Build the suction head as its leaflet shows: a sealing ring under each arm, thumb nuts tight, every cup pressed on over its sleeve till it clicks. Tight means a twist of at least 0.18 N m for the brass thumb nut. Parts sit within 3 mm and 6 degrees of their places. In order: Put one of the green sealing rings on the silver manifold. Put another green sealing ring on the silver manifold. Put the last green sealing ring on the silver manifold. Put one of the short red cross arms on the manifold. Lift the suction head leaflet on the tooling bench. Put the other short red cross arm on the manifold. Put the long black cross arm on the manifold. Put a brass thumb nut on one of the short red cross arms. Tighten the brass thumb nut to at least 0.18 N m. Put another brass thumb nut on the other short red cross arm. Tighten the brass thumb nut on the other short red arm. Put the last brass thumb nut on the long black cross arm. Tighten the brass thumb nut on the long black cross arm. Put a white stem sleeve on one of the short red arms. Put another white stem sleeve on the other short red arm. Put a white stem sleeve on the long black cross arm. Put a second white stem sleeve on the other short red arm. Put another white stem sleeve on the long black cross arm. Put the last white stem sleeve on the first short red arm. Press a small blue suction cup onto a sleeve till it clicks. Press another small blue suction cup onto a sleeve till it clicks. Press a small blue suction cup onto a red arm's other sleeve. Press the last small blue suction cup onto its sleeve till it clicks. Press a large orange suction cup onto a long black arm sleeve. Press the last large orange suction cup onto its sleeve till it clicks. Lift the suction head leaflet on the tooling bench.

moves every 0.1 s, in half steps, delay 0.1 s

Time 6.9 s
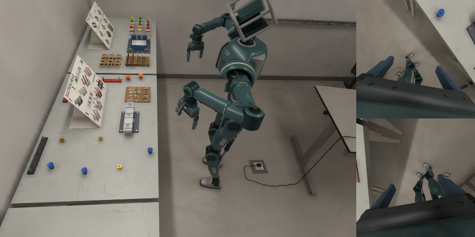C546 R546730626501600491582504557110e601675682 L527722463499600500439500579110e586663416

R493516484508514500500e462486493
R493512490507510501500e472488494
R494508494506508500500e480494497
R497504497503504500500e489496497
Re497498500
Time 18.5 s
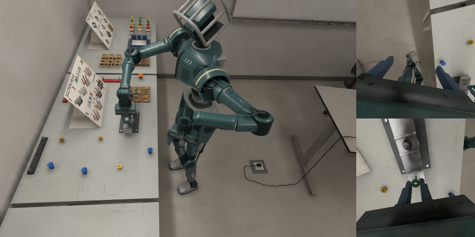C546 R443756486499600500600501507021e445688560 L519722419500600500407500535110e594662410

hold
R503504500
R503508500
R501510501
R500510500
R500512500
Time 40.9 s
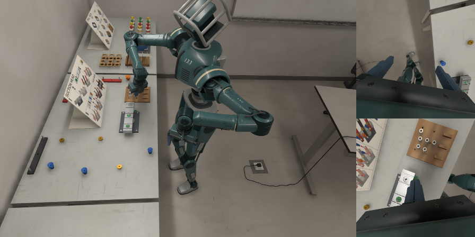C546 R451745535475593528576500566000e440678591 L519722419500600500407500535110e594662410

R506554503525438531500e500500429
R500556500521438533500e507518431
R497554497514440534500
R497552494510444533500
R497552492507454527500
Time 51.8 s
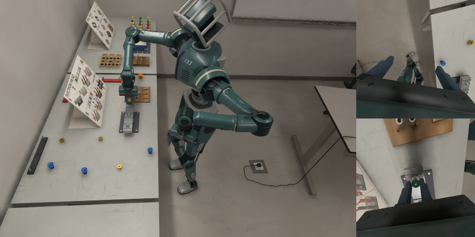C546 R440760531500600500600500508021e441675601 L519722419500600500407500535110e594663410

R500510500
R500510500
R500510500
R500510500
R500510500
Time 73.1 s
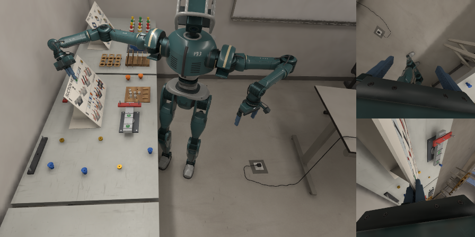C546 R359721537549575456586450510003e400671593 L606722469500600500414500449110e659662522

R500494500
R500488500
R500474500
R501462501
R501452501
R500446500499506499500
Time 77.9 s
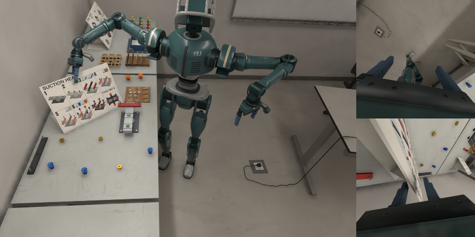C546 R359721535491576435558451435045e417664622 L606722469500600500414500449110e659662522

hold
hold
R500492503
R499482504
R494464508
R491450511
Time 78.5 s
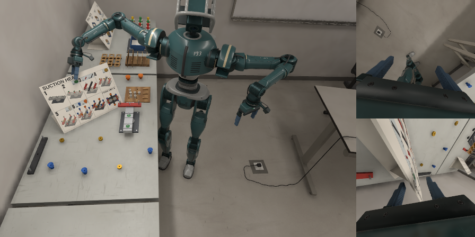C546 R359719535491576435558451435055e417663622 L606722469500600500414500449110e659662522

R491446511
R493452510
R493466507
R494478506
R494496508500502500500
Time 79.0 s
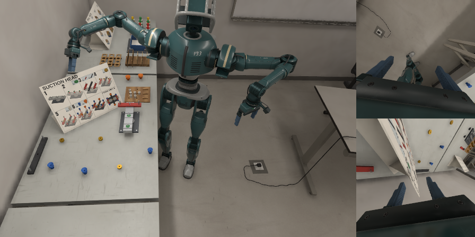C546 R357707538491576435558451435055e418661623 L606722469500600500414500449110e659662522

R490510516500506500471
R480524528506520497500
R472532540511534494500e510486507
R470538544513550490500
R472536542516562487500
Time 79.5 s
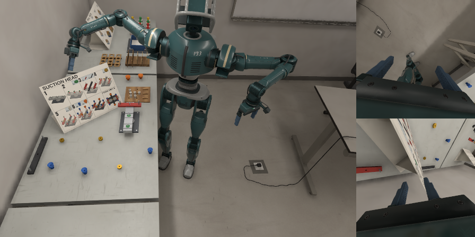C546 R353710544484578440547453425037e420659624 L606722469500600500414500449110e659662522

R473532541517568483500
R474532540514572480500
R477532540510572479500e487464470
R479530538507572479500e483476469
R480530540504574476500e479486467
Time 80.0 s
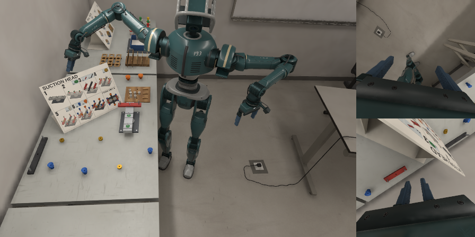C546 R346719555467589467487461409026e419647619 L606722469500600500414500449110e659662522

R482530538501574476500
R483530537499572476500
R483530537496572476500
R483532534492572477500
R483532531487572479500
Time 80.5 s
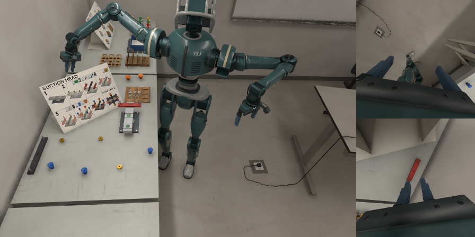C546 R341727565473596489425472440026e413646611 L606722469500600500414500449110e659662522

R484532530486572480500
R486532528483572483500
R486534525480572486500e490524496
R484536524480570489500
R483536523477570491500
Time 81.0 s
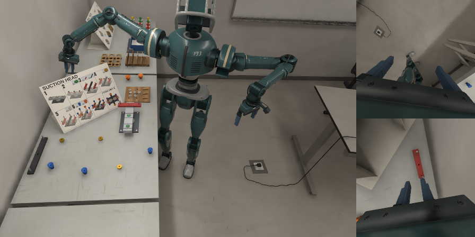C546 R337736573482598490402483504026e409651607 L606722469500600500414500449110e659662522

R483538520477572494500
R483538520476572499500
R484540518477572503500
R484542518479570504500
R484548516480564506500
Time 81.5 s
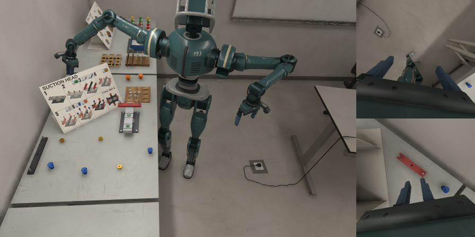C546 R332747579476595482426493567026e408654606 L606722469500600500414500449110e659662522

R486554514484552507500
R490556513490538507500
R493546507496522504500
R497532503499510501500
R500516500
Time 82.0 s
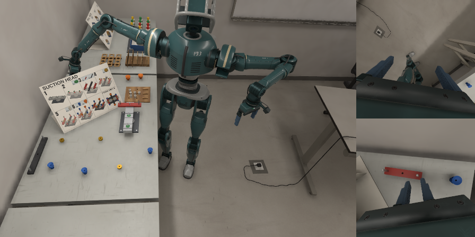C546 R329760582463591484461500592026e405659603 L606722469500600500414500449110e659662522

hold
hold
R496508501500498500500
R490520501500496500500
R483534500
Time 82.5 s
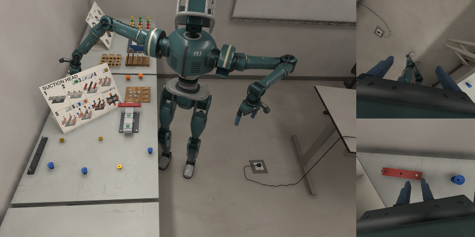C546 R329763583462591484461500592026e404661602 L606722469500600500414500449110e659662522

R480540497500496500500
R482538496
R486534494
R489528497
R492522497
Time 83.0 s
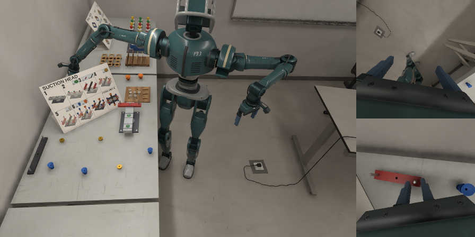C546 R325772582463591483459500591026e401672596 L606722469500600500414500449110e659662522

R493514499
R496508499500500500474
R499504501
R500504500
hold
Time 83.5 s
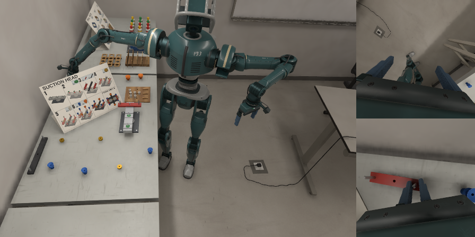C546 R323775581463591483459500591018e400676593 L606722469500600500414500449110e659662522

hold
hold
hold
R501494499
R501480499
R499456499
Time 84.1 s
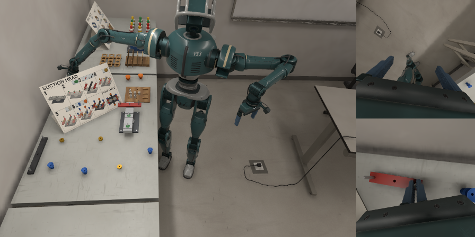C546 R323775581463591483459500591007e400676594 L606722469500600500414500449110e659662522

R500436500500496500500
R501412499500488500500
R501396499499480501500
R501384499499474501500
R503380497500472500500
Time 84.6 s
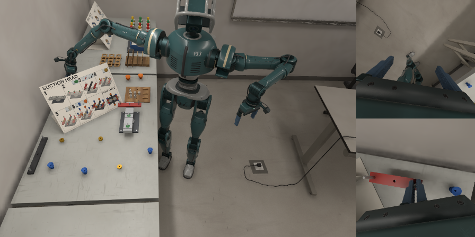C546 R323757581464591481452500588007e404663602 L606722469500600500414500449110e659662522

R503378497500470500500
R503378497499470501500
R503378500497470500500
R503380500499472499500
R501388499500474500500e510484507
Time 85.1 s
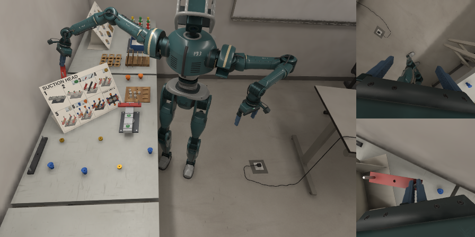C546 R324724580471591472430500571007e410651609 L606722469500600500414500449110e659662522

R501398499499478501500
R501416499499486501500
R501436501500492500500
R500458500
R500474500
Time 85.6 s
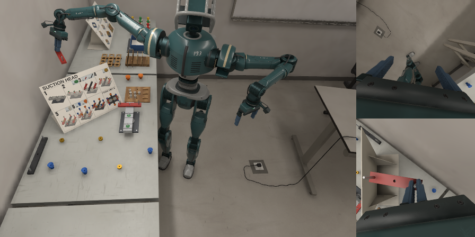C546 R324700580476592468419500559007e412646609 L606722469500600500414500449110e659661522

R500488500
R500494500
hold
hold
hold
B504502499
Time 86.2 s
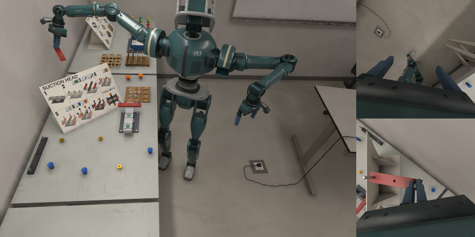C546 R324696580476592467419500559007e412645608 L606722469500600500414500449110e659661522

B512506498
B521511496
B529515495
B536519493
B543522492
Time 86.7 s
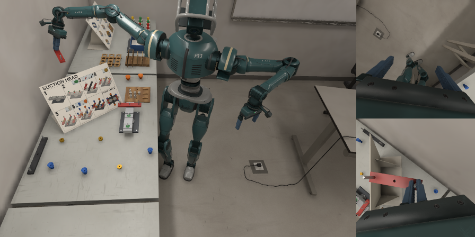C546 R325696574476591467420500559007e414645601 L606722460500600500414500449110e660661512

B549525491
B554528490
B557530489
B560531488
B562532488
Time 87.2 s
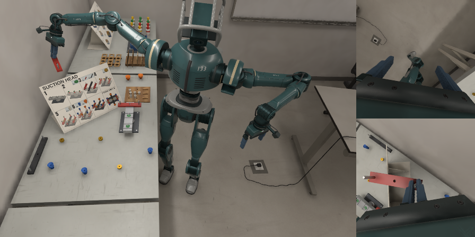C546 R330696551475592468422500562007e419645575 L607722427500600500412500453110e662661478

B562532488
B561531489
B559530489
B556529489
R500500500 B552527490
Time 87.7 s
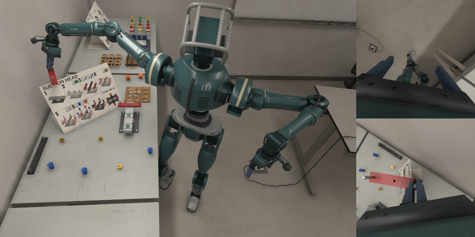C546 R335696523474592470424500565007e425645543 L605722387500600500410500456110e663661436

B546524491
B540520493
B533517494
B525513495
B517509496
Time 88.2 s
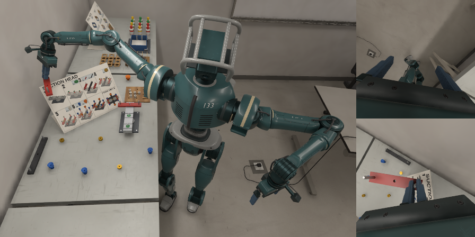C546 R337696504473592471426500568007e428645520 L604722360500600500409500459110e663661405

B509505498
hold
hold
hold
hold
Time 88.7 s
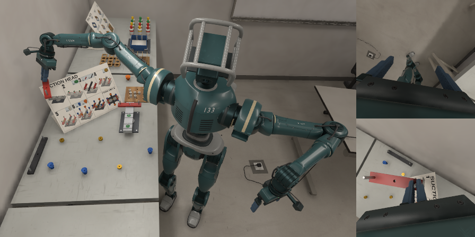C546 R338696499472592471427500568007e428645516 L603722353500600500408500460110e662661399

hold
R500488500
R503480500
R520478497500498500500
R540486492500494500500
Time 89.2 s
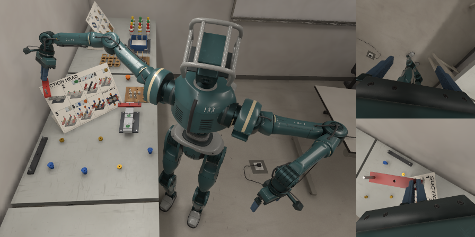C546 R338694499472592471427500568007e428644515 L603722353500600500408500460110e662661399

R564512490500488500500
R581538487500480500500
R595558485499468499500
R605568480499456499500
R610572480500450500500e555518547
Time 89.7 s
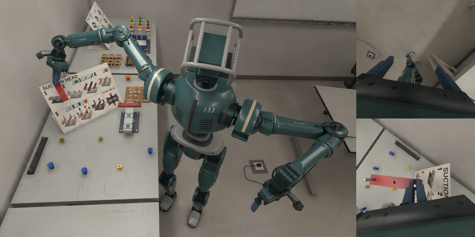C546 R355700496477592467417499556007e442639526 L603722353500600500408500460110e662661399

R610572480500450500500e549522541
R609572482500450500500e544520533
R609572482501448499500e538520527
R610572483501448499500e534520523
R610572483500450500500e531518520
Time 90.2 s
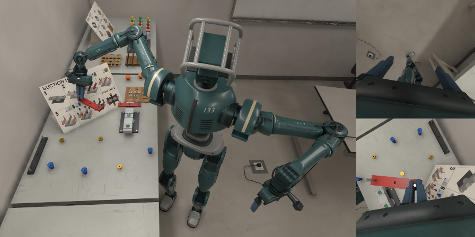C546 R385719491494592460401499513007e455644536 L603722353500600500408500460110e662662399

R610572483500450500500e524520516
R608570483501452499500e517518511
R602568483500458497500
R593564486499466499500
R576554489500478500500
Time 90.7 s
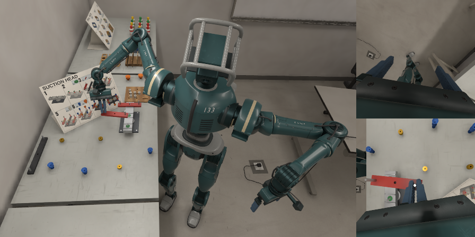C546 R414739486512591462405500469007e462648540 L603722353500600500408500460110e662662399

R559544492501490499500
R537532494501496499500e486488491
R520520497e484488490
R508510500e487492493
Re496498499
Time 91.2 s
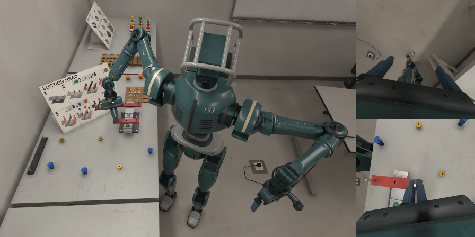C546 R428749484516592463409500458007e461647539 L603722353500600500408500460110e662662399

hold
hold
R500502500494504497500
R501504501489506494500e506514506
R501504501486506494500
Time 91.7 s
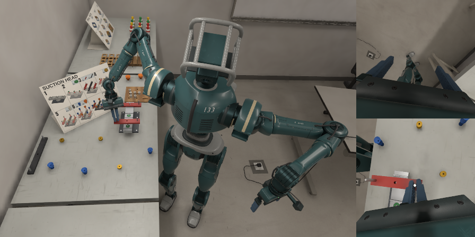C546 R428750484517591463409500458007e461648539 L603722353500600500408500460110e662661399

R501504501487506493500e507514507
hold
R500500500497502497500
hold
hold
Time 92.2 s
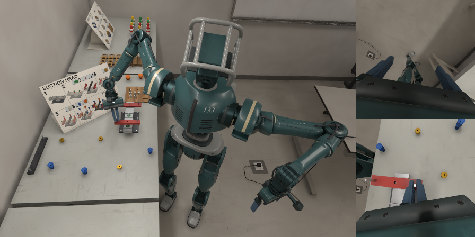C546 R429751484519586453407500463007e462651541 L603722353500600500408500460110e662661399

hold
R501502501e497494497
R503506500e487490493
R501508499500500500500e483490491
R500508500e489494494
R500508500
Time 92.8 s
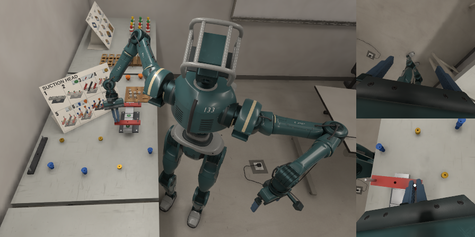C546 R429752484519586453407500464007e460649540 L603722353500600500408500460110e662661399

R500510500
R500498500 L500500500
hold
hold
hold
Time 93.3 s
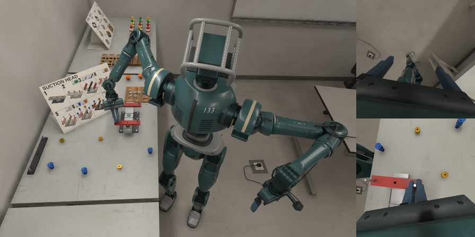C546 R429753484519586453407500464007e459649539 L603722353500600500408500460110e662662399

hold
hold
R501494501
R501490501
R500492500
R500496500
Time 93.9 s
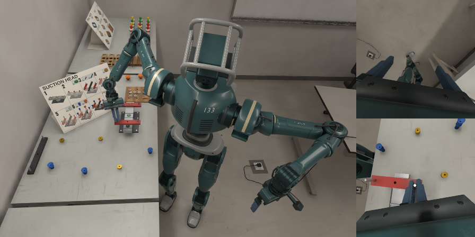C546 R429751484518586453407500464007e460648539 L603722353500600500408500460110e662662399

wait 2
R500500500
R500504500
R500506500
R500508500
R500508500
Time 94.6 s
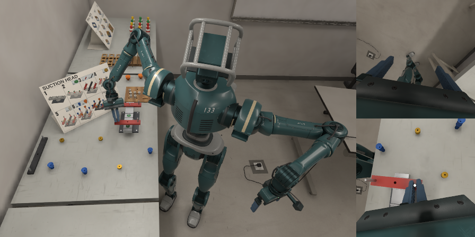C546 R429752484519586453407500464007e460648539 L603722353500600500408500460110e662662399

R500510500
R500510500
R500498500
R501494499
hold
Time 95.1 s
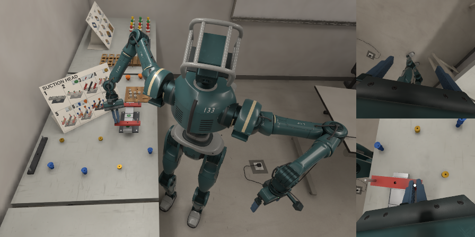C546 R429753484519586453407500463007e459649539 L603722353500600500408500460110e662662399

hold
hold
hold
R501492499
R501488499
R500490500
